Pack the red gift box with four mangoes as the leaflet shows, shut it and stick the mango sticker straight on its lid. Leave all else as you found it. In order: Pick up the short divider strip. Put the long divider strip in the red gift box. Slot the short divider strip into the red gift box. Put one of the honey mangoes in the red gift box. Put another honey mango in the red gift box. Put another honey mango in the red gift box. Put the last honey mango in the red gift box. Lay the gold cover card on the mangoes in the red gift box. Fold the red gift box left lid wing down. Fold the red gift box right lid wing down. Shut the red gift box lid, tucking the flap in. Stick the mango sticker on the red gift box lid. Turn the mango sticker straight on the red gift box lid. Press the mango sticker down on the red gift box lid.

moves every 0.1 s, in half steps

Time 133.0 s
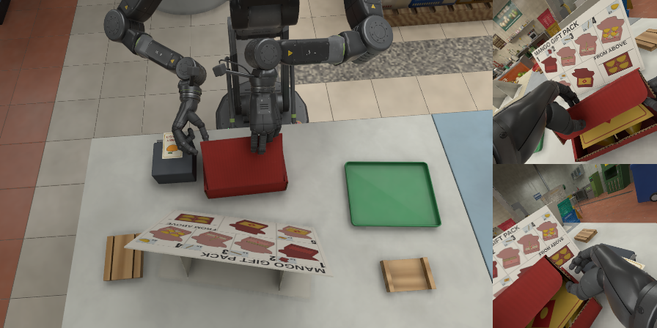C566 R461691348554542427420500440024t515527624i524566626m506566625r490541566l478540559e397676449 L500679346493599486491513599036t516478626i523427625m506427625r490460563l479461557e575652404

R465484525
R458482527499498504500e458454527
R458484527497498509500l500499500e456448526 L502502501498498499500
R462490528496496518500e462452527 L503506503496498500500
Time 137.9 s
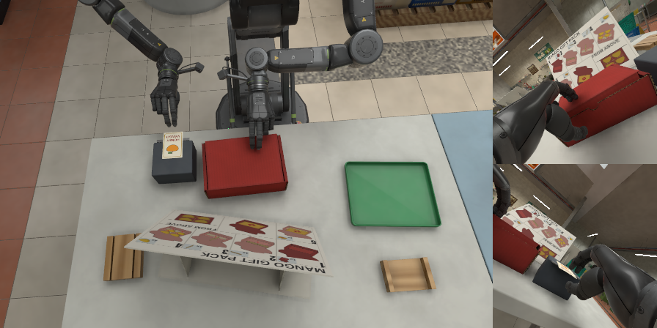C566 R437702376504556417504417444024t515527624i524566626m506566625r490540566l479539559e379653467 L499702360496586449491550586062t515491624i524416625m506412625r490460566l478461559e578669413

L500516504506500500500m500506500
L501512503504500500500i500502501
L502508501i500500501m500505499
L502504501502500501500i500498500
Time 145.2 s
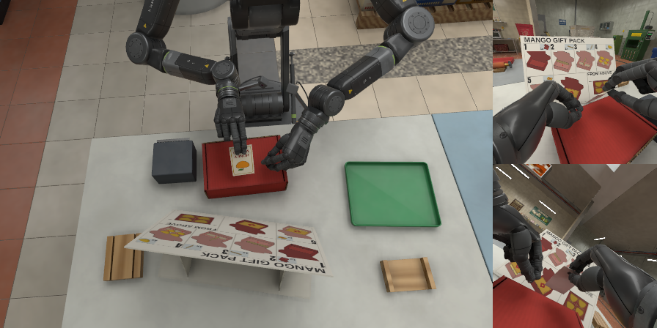C566 R491679339509558419506418443000t516545623i525554625m507555625r490543557l478542551e415681431 L509690336432572487507524597000t516458624i524449625m506451625r490459561l479460555e604654414

R515508495 Lm499500500
R504504500
hold
Lt500498499
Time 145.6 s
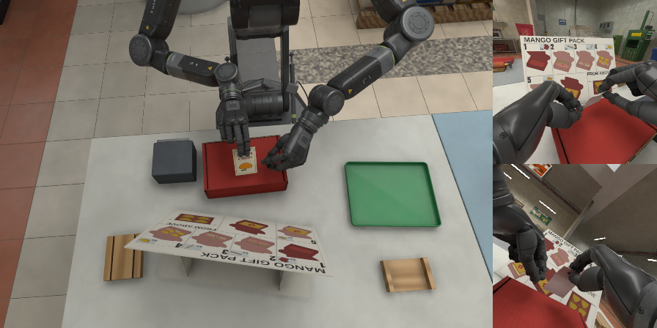C566 R492680338509557419506418443000t516545623i525554625m507555625r490543557l478542551e418682430 L508690336432572487507524597000t515458624i524449625m505451625r490459561l479460555e605654414

hold
hold
hold
hold
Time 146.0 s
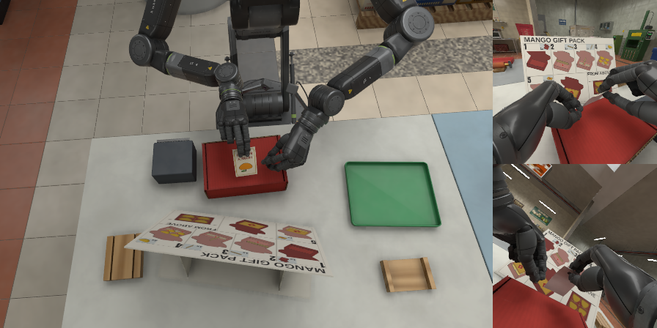C566 R492680338509557419506418443000t516545623i525554625m507555625r490543557l478542551e418682430 L508690336432572487507524597000t516458623i524449625m505451625r490459561l479460555e605654414

R497498501 Lm501501499
hold
hold
hold
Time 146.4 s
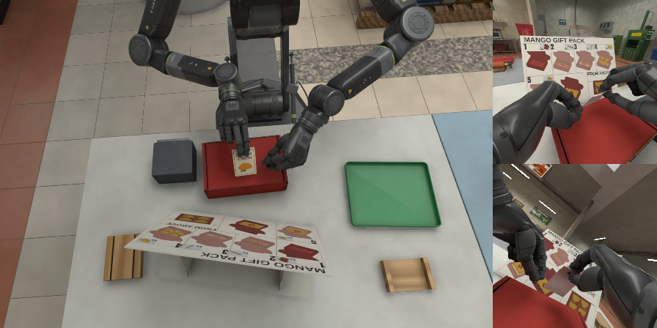C566 R492680338509557419506418443000t516545623i525554625m507555625r490543557l478542551e417682430 L508690336432572487507524597000t516458624i524449625m506451624r490459561l479460555e605654414

R500500504
R500506506500502500500
R499514508500504500500
R500520506499506497500
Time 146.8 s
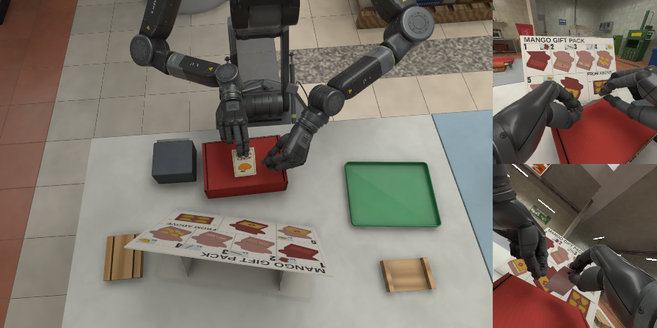C566 R492682339507558419505418443000t516545623i525554625m507555625r490543557l478542551e418683431 L508690336432572487507524597000t516458624i524449625m507451624r490459561l479460555e605654414

R500522506
R500522506500502500500
R498520510500502500500t503518492i497490496r500501499
R500518513 L499498502m499500500
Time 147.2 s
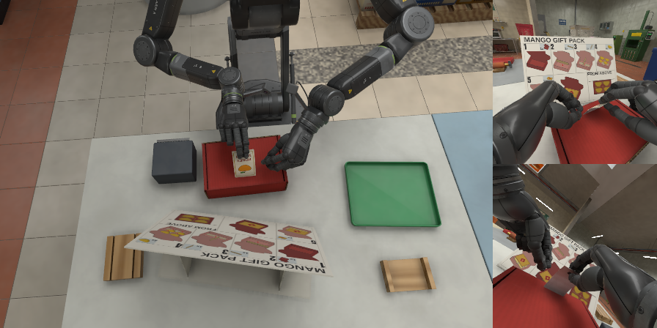C566 R491687340506557418503418443000t516545623i524554625m507555625r490543556l478542551e419686434 L508690336432572487507524597000t516458624i524449625m506451624r490459561l479460555e605654414

R498518516 L493500502
R499518521 L487502500
R498516523 L479504499
R498518523e491502512 L471508498
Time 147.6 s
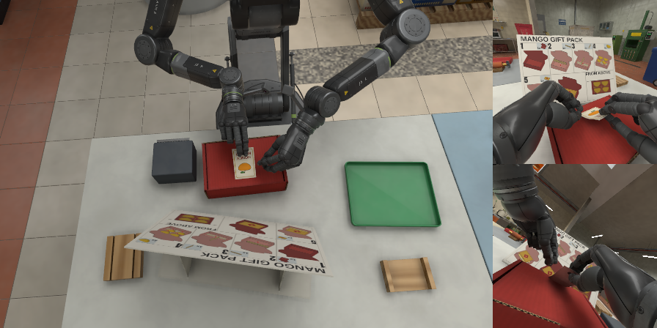C566 R491691344506557418503418443000t516545623i524555625m507555625r490543556l478542551e419688437 L505691335432572487507524597000t516458623i524449625m506451625r490459561l479460555e602655414

R497520520 L467510498
R497522518 L463510497m501501500
R499522515 L467510496
R500518513 L471508498
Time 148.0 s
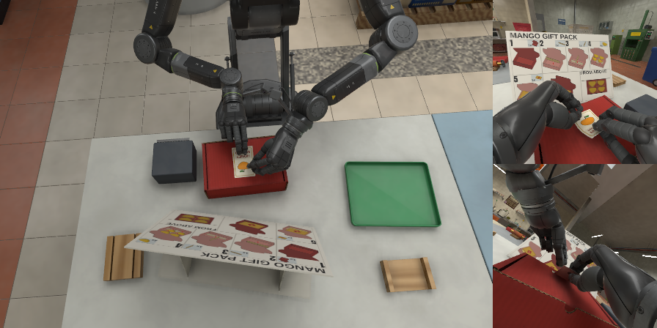C566 R490696347506557418503418443000t516545623i524555625m507555625r490543556l478542551e417688440 L498694334432572487507524597000t516458624i524449625m506451625r490459561l479460555e596658412

R501512509 L481506499
R502506507 L487502501
R500502504 L496500500
hold
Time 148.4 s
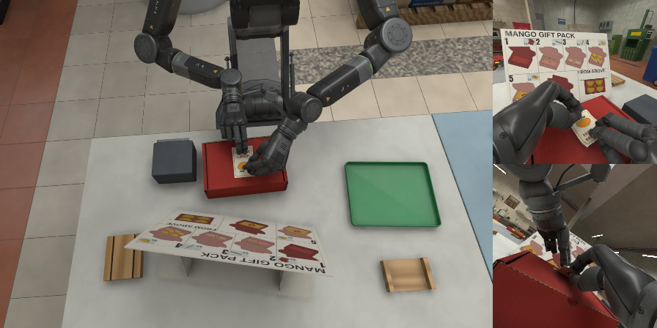C566 R490698348506557418502418443000t516545623i524555625m507555625r490543556l478542551e417689441 L495695334432572487507524597000t516458624i524449625m507451625r490459561l479460555e593660411

hold
hold
hold
hold
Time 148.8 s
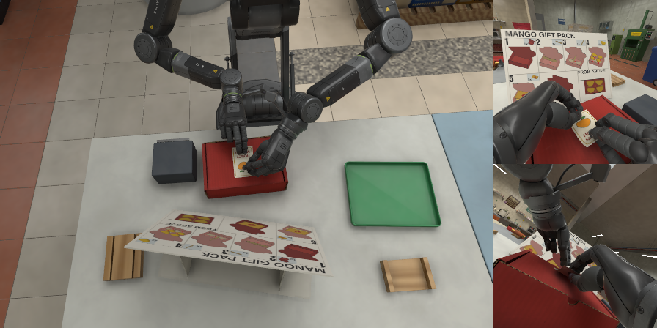C566 R490698348506557418503418443000t516545623i524555625m507555625r490543556l478542551e417689441 L495695334432572487507524597000t516458624i524449625m507451625r490459561l479460555e592660411

L499496504
hold
hold
hold
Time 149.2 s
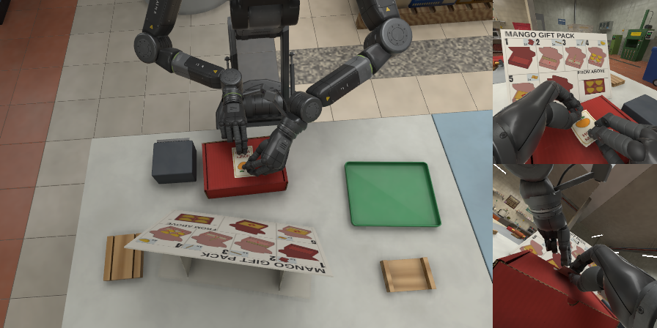C566 R490698348506557418503418443000t516545623i524555625m507555625r490543556l478542551e417689441 L495695334432572487507524597000t516458624i524449625m507451625r490459561l479460555e592660412

R502496501t502509497i499495498m499495498 L499500502
Rt499500500i500499500m500499500 L497502501
R500494500t500499500i500501500m500501500 L493506502
R501492498t500499500i500502500m500502500 L491508501
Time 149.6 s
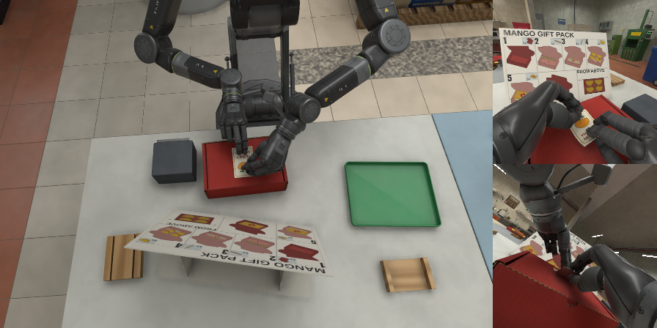C566 R490697348506557418503418443000t516543624i524556626m507556625r490543556l478542551e418689441 L494696334432572487507524597000t516458624i524449625m507451625r490459561l479460555e592661411

R501490498t500498500i500503500m500503500 L491512501
R501490498t500497500i500503500m500503500 L495512502500498500500
R501490498t500488500i500508500m500508500r500498503l501498502 L496510505
R501492498t499483500i500508500m500508500r500499503l500499503 L497506507
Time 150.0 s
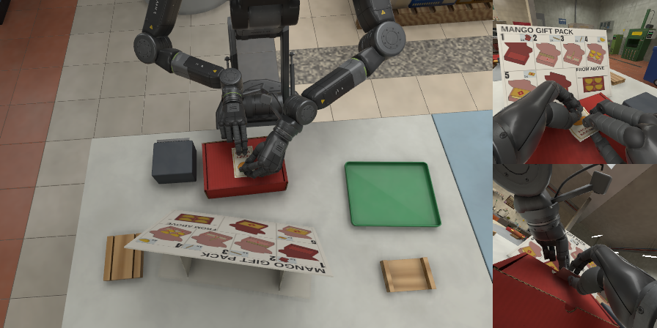C566 R490695347506557418502418443011t516536624i524562626m507562625r490542558l478541552e418689440 L493698334432572487507524597000t516458624i524449625m507451625r490459561l479460555e590663412

R502494501t499483500m499505500r500498506l501498505 L499504508t500498499
R502496501t499487500l500500504 L500504511
Rl500500502 L501504513
Ri499500500r500500502l500500502 L501504513m499501499
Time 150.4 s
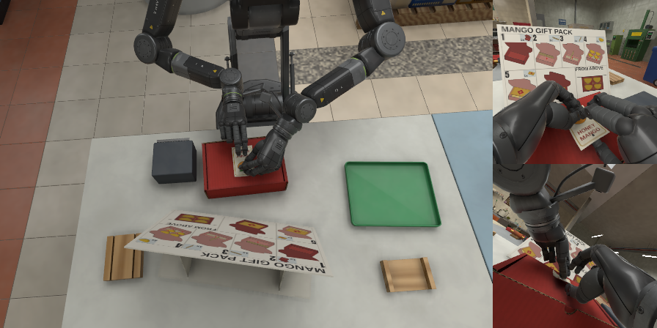C566 R491695347506557418502418443030t515521624i524566626m506566625r490541563l478540557e418689440 L493698336432572486507525597000t516458623i524449625m507449625r490459561l479460555e590664413

Rt500500501r500500502 L501504515500500500500m499502499
Rt500502501 L501504515i499504499m499503499
Rt500504501r500500502l500500501 L500506517e507504505
R499496502t500504500 L499506519i499504499
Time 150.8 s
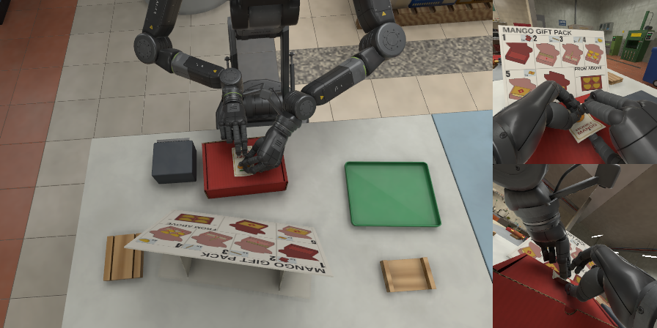C566 R491695347506557418503418443028t515523625i523566626m506566625r490541565l478540558e418689440 L492698338431571486506525597000t515458623i524450625m506447626r490459561l479460555e591665414

R499492502t500504500r500499501 L501508520i499502499m500505498
R500486500t500504500r500499501l501500501 L501508515
R501480503t500504499l501499501 L500508513
R501474503t500505499 L501508509
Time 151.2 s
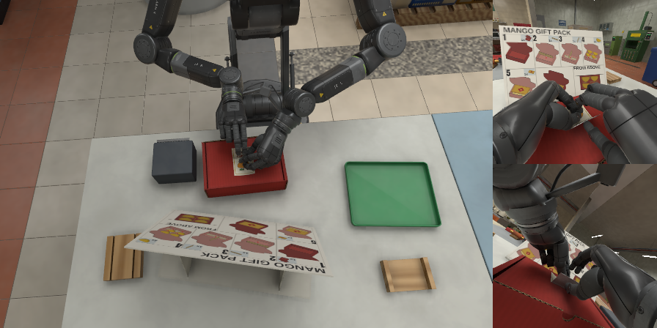C566 R491693347506557418503418443025t515525625i523566626m506566625r490540566l479539559e418688439 L492698340431571486506525597000t514459623i523452625m507449626r490459561l479460555e592666415

R501470503 Li500499500
R501468503t500505499 Lt502487496i499504498m499507497
R502468501e494488487 Lt502486495m499506497
R500468500t500507499 Lt503485495i499505498m499506497
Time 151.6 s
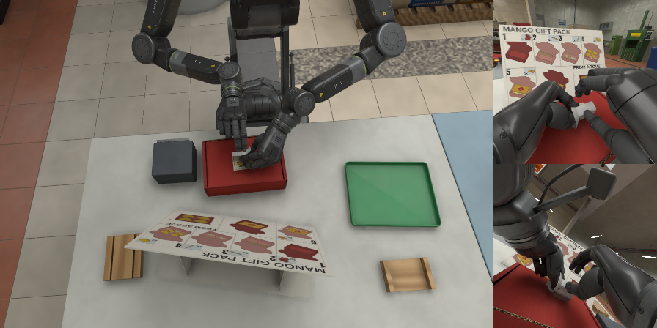C566 R491687346506557418502418443022t515528624i523566626m506566625r490540566l479539560e417687437 L492698341431571486507525597000t514458623i523453624m506451625r490459561l479460555e592666415

R499474502t500504499 L501506503t503484494m499507496
R500480500t500499500 Lt503483494i498505498r499500499
R500484500 Lt503483493i498505497l500500499
R502488501 Lt503483493m499508496r500499499
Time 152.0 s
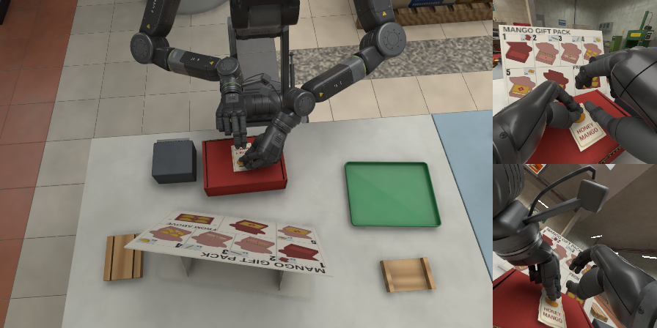C566 R491683346506557418502418443022t515529624i523566626m506566625r490540566l479539560e417686436 L492698341431571486507525597000t514457623i523453624m506450625r490459560l479460555e592666415

Li498506497
Lt503482493
Lt503481492i497506497m499509495
Li497507497
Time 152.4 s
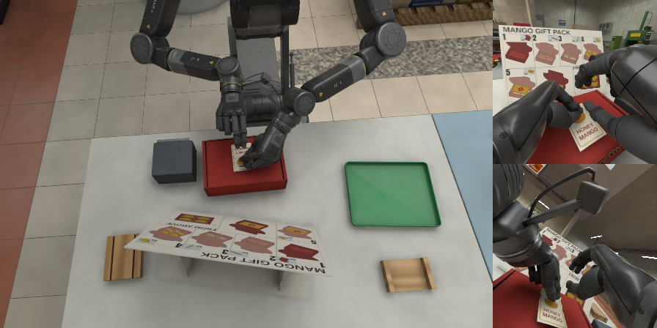C566 R491683346506557418502418443022t515529624i523566626m506566625r490540566l479539560e417685436 L492698341431571486507525597000t513457623i523453624m505450625r490458560l479460554e592666415

Lt503488495i499503498m500506497r499499497l500499498
Lt502495498i501500500m501503499
Lt502499499i501498500m501500500l500499498
R503500499
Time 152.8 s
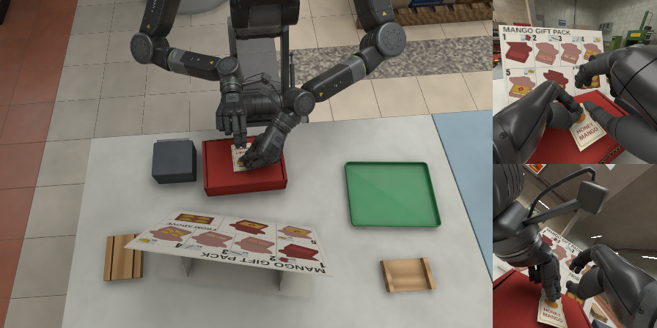C566 R491683346506557418503418443022t515529624i523566626m506566625r490540566l479539560e417686436 L492698341431571486507525597000t514459624i523453625m506450625r490458557l478459552e592667415

Lt501498499i501498500r500501501l501501501
Lr500501502l501501502
Lr500501503
hold
Ll500500501
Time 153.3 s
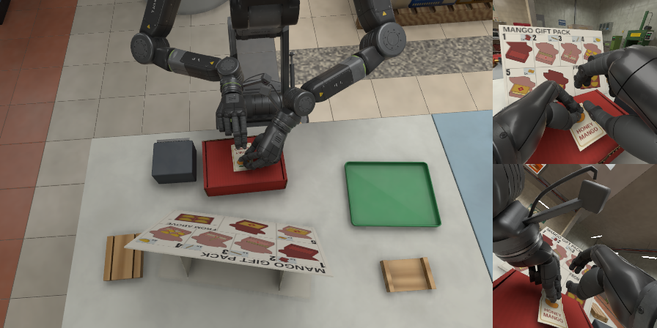C566 R491683346506557418503418443022t515529624i523566626m506566625r490540566l479539560e417686436 L492698341431571486507525597000t514459623i524453625m506450625r490459560l479459554e592667415

R496498505 Lm500501500
R487500512
R472504517502498501500 L501506503
R459508523502496501500 L502506505
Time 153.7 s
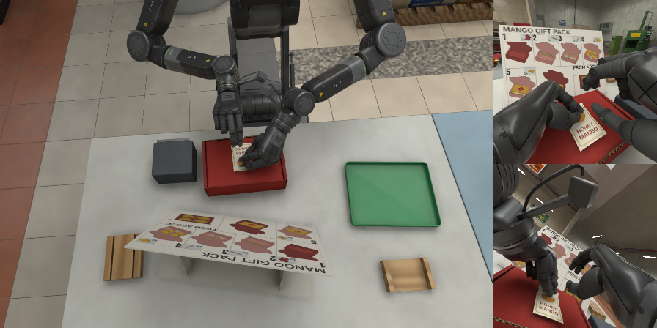C566 R487684349507558419503418442022t515529624i523566626m506566625r490540566l479539560e414685438 L492698341431571486507525597000t514459623i524453625m506450625r490459560l478460555e592667415

R451516522504490501500 L502506505501502498500
R451530518509480503500e427454530 L500506504i501497500
R449536511511476504500e424442527 L500506506
R450538509511474504500
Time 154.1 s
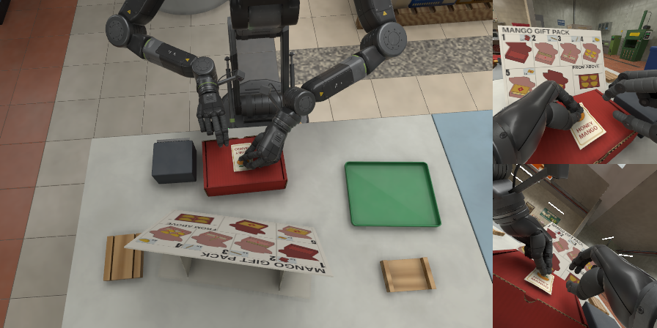C566 R476690352516563424513422439022t515529624i523566626m506566625r490540566l479539560e399676444 L492698341432572487508525596000t514459623i524453625m506449625r490459560l478460555e593666415

R459536508511478504500 L500504506m500503499
R475532505507486503500 L501504509t500498499
R490524503 L499504515
R499516502502498501500 L499504521
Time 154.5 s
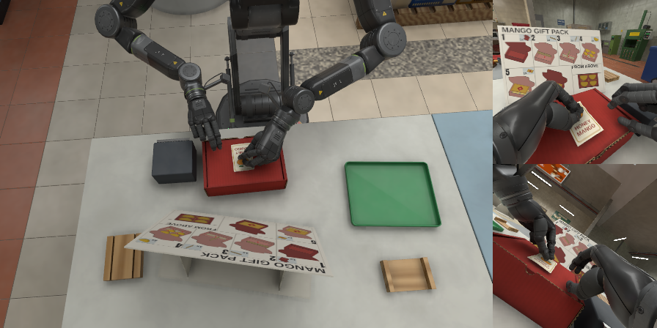C566 R471697353522566428520425437022t515529624i523566626m506566625r490540566l479539560e393671448 L492698343432572487508525597000t514459623i524453625m506449625r490459560l478460555e593667416

R502508501 L498504529
R502502501 L496504533
Rt500498501 L496506535502502501500
R502500501t500497501 L496508535i500498500
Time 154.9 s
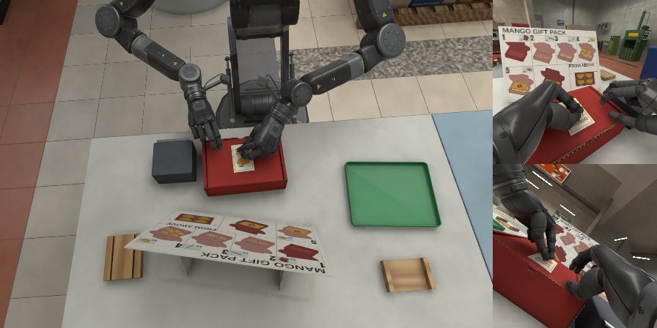C566 R471698353522567429520426436021t515530624i523566626m506566625r490540566l479539560e393671449 L491698348431572487508525596000t513459623i524453625m506448626r490459560l478460555e594670418

L492508533
Rt500496501 L488506527t501497500
Rt500495501 L483504517
L476504506
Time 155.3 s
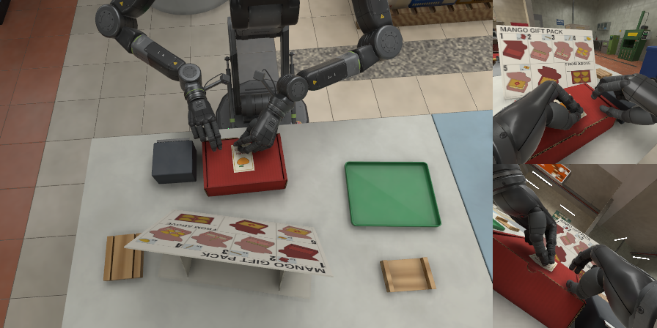C566 R471698353522567429520426436021t515530624i523566626m506566625r490540566l479539560e393671449 L488699354431572487508525597000t513459624i523453625m506449625r490459560l478460555e593673420

Rt500494501 L477504494
L484504479e480490484
Rt500494501 L493502467e484482481
Rt500493501 L503502458e488480481
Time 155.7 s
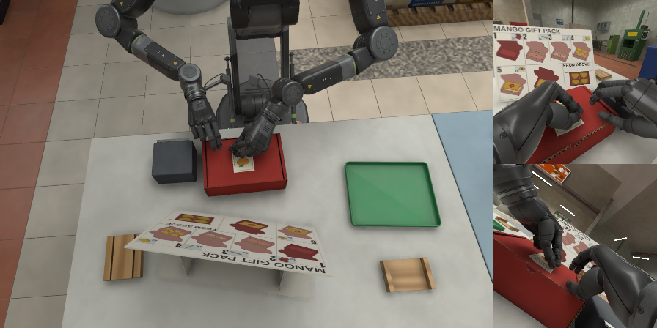C566 R471698353522567429520425437021t515530624i523566626m506566625r490540566l479539560e393671449 L485699349431572488508524597000t513460624i523453625m506451625r490459560l478460555e589671417

L506502455e488478481
L509502454e486478480
Rt500493502 L509502452e485476482
Rt500493502 L510502455e485476482
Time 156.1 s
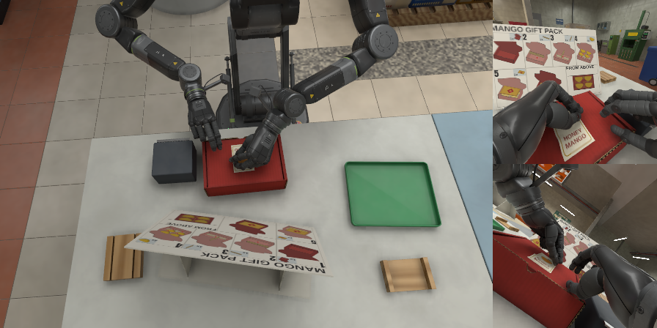C566 R471697353522567429520425437022t515529624i523566626m506566625r490540566l479539560e393671449 L485698339431571488509524597000t513460624i523453625m506451624r490459560l478460555e586666413

Rt500492501 L518502464e497480486
R502504501500500500500 L528502476t501497498e511486493
L538502489m500501500e523492502
Rt499491501 L544504497e531494507
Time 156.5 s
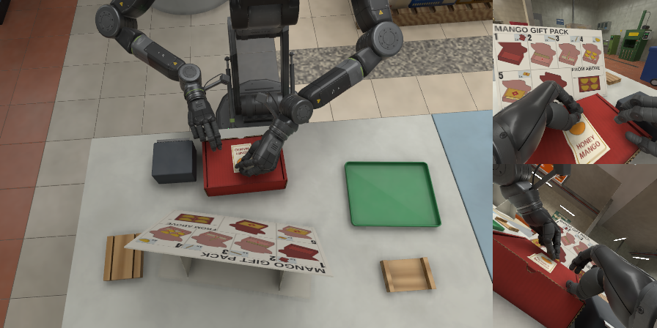C566 R471697353522566429520425437022t515529624i523566626m506566625r490540566l479539560e393671449 L491698335431572488508525597000t513460623i523453624m506450625r490459560l478460555e588663412

L542504507e534498511
L535504515e534502513
R502502501 L523504524e528510517
Rt500491502 L510504536e522518521
